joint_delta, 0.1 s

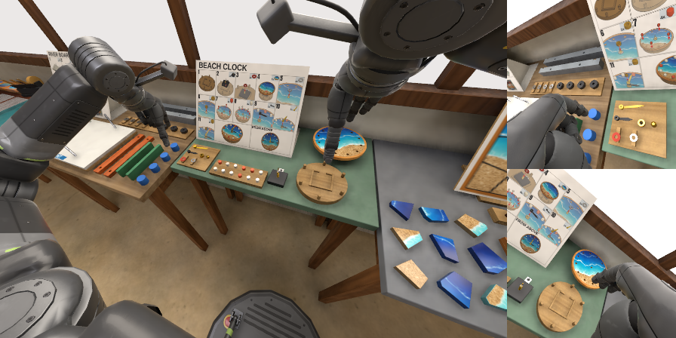R joints 120 17 -71 109 -102 108 -93, 437 6 1053, 0 0 -100, 100 0 0, 96, tips 15 -12 123, 21 106 124, 4 106 125, -13 107 122, -28 104 102. L joints 75 80 -40 115 66 -103 65, 446 448 953, -6 -7 -100, -76 -64 9, 72, tips 15 12 123, 15 -105 124, 6 -43 74, -10 -40 66, -21 -39 60. Torso joints 174. Base. Camera 160 34 1251, 59 29 -76, 37 -93 -6

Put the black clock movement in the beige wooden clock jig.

R502500501500501501500500 L580504393493478507543501t500500500i500500500m500500500r500500501l500500500 T499 B500500500
